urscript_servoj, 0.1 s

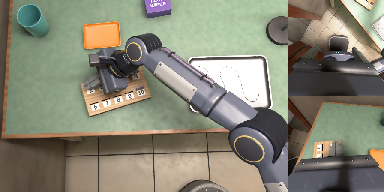R joints 0 76 12 29 13 60 -77, 745 -28 39, 25 67 -70, 94 -34 0, 1. L joints -31 22 1 64 -18 104 29, 434 104 352, 0 0 -100, 0 -100 0, 110. Torso joints 430. Camera 504 -31 843, 15 -12 -98, -61 -79 0
servoj([0.0073, 1.3208, 0.2070, 0.5124, 0.2300, 1.0516, -1.3415]) # right
rq_move(253) # right
servoj([-0.5435, 0.3756, 0.0106, 1.1199, -0.3106, 1.8234, 0.5023]) # left
rq_move(0) # left
set_torso([0.430])

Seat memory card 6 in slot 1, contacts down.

servoj([0.0078, 1.3221, 0.2071, 0.5118, 0.2298, 1.0521, -1.3417]) # right
rq_move(218) # right
